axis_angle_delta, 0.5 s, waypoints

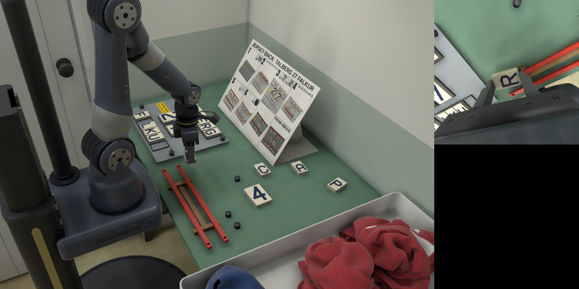R 315 58 85, 1 0 -100, -26 -97 0, 55. Base. Camera -82 -910 925, 36 70 -61, 89 -46 0

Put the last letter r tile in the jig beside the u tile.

position: -2.7 10.2 0.0; rotation: 0.01 0.01 -1.00 46.3; gripper: 4.5
base: 0.0 0.0 0.0
